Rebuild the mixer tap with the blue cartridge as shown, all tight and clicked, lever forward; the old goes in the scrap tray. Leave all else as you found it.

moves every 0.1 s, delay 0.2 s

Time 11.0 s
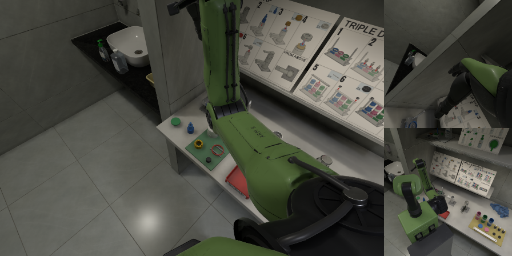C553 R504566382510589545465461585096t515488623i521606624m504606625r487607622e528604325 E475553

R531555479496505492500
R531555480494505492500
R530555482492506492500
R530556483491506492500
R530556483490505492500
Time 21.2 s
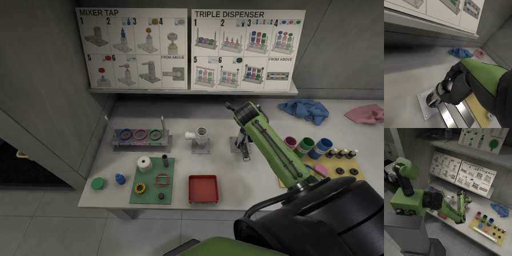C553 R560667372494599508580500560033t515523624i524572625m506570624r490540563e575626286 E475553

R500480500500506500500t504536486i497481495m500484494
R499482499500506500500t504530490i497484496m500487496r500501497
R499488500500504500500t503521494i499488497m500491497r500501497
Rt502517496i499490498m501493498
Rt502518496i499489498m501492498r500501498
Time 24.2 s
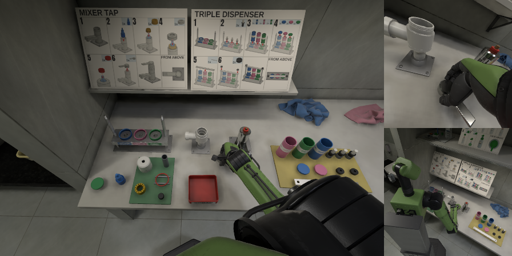C553 R535698353482598505528500596052t515514625i524581626m506580625r490542558e569635260 E475553

Rr500500504
hold
Rr500500501
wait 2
R500489500500501500500
R500477500500503500500
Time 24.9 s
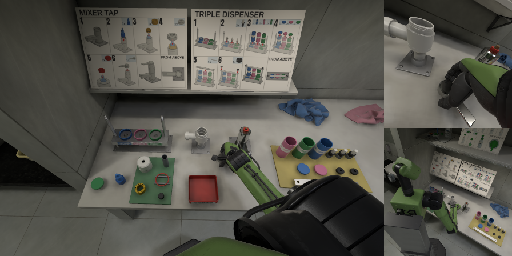C553 R535698353482598505528500596059t515510624i524583626m506583625r490540566e568635261 E475553

R500465500498506499500
R501458501496509498500
R506448508498510495500
R512443516500510493500t500504500i500496500m500496500
R524448524500511491500t500512500i500489500m500488500
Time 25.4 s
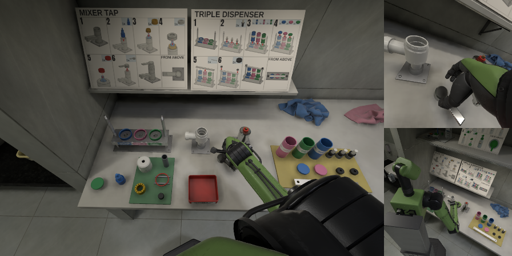C553 R536685353483599504536502593059t515510624i524583626m506583625r490540566e572634263 E475553

R534457530500515490500t500512500i500489500m500488500
R541472534498520492500t500511500i500494500m500494500
R543486533496524495500t500503500i500495500m500496500
R534495525495523498500t500503500
R521498516496517500500t500506499i499494499m500495499
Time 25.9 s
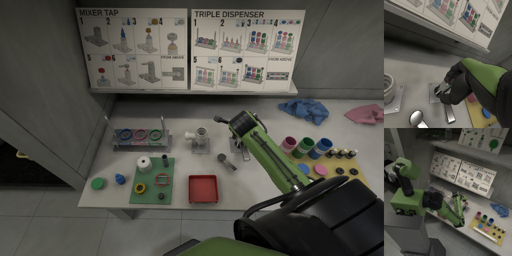C553 R549662365498600505557497582036t515522625i524572626m506572625r490540566e576627280 E475553

R510499507498509500500t500501500i500499500m500499500
R505499501500503500500
hold
hold
R500510500500497500500
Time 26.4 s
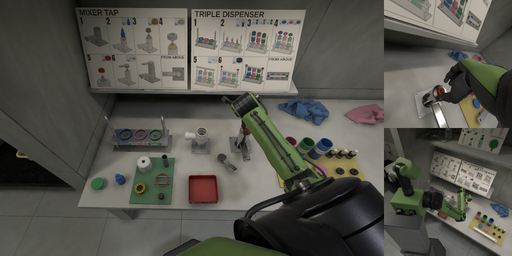C553 R560661373500600500576500565028t515525624i524568626m506569625r490540566e573625290 E475553

R500520500500494500500
R500522499500493500500
R500517500500494500500
R500509500500496500500
R499503500
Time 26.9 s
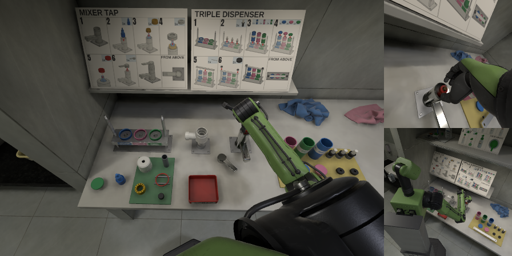C553 R560667372500600500572500570030t515524625i524569626m506569625r490540566e574626287 E475553

hold
Rt500504500i500494500m500497501
Rt500511500i500493500m500489501
Ri500493499
Rt500502499i499497499m500499499
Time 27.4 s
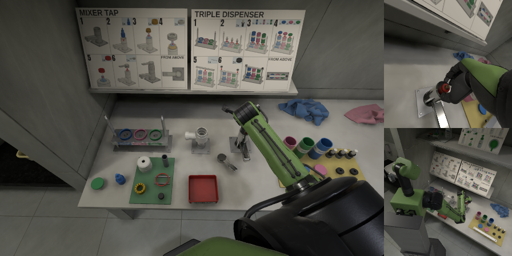C553 R560669373500600500569500572029t515525625i524568626m506569625r490540566e574626287 E475553

Rt501506498i499496499m500496497r500500499
Rt501506497i499496499r500500498
Rt501509498i499493499m500495499r500500497
R500499500500501500500t502509498i499492498m500496499r500500497
R500496500500503500500
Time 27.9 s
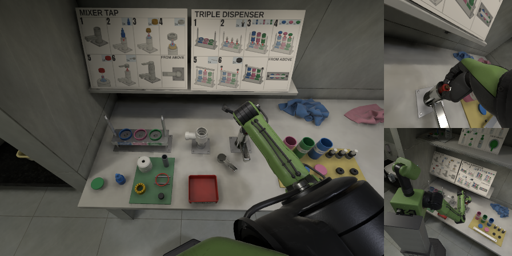C553 R560669373500600500569500572017t515531624i524563626m506563624r490540564e574626287 E475553

R500492500500504500500t502511497i499491497m500497498r500501498
R499489500500504500500t502512496m500496498r500501497
R499488500500504500500t502514496i498491497
R500488500500504500500i498490497m500496499r500501497
hold
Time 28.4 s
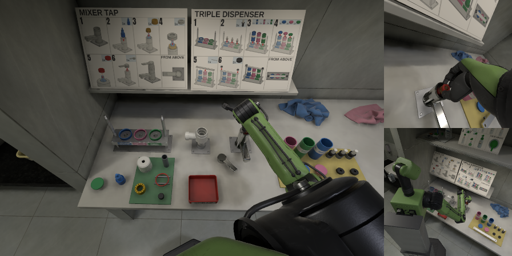C553 R560666372500600500572500569015t515532624i524561626m506561624r490541561e574625287 E475553

R500497500
Rr500501498
hold
R499500500500499500500
R494499502500494499500
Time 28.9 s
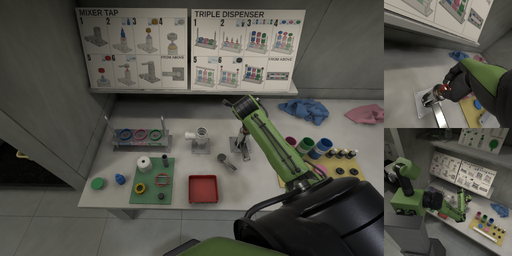C553 R560663372500600500575500566015t515532624i525561626m506561624r490543557e574625289 E475553

R485500504500486499500
R471507508500478500500
R458517510500474502500
R454532510500475503500
R459545508500478503500t502516495i498489496m500494497
